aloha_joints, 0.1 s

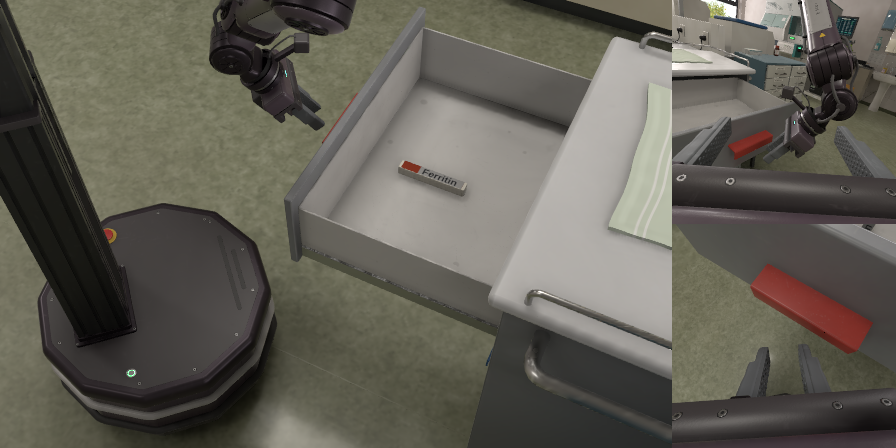R joints 69 22 -133 105 -36 -66 -11, 372 -111 811, 57 -8 -82, -12 -99 1, 30. L joints 39 59 -81 95 -17 53 -142, 383 71 992, -8 -99 -7, -99 7 10, 110. Torso joints 850. Camera 133 -1082 1834, 16 58 -80, 95 -30 -3
[0.688, 1.028, -1.419, 1.663, -0.305, 0.925, -2.470, 1.00, 1.204, 0.380, -2.327, 1.829, -0.631, -1.144, -0.195, 0.27, 0.850]

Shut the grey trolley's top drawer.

[0.688, 1.027, -1.419, 1.662, -0.305, 0.926, -2.470, 1.00, 1.228, 0.385, -2.349, 1.831, -0.607, -1.123, -0.202, 0.27, 0.850]
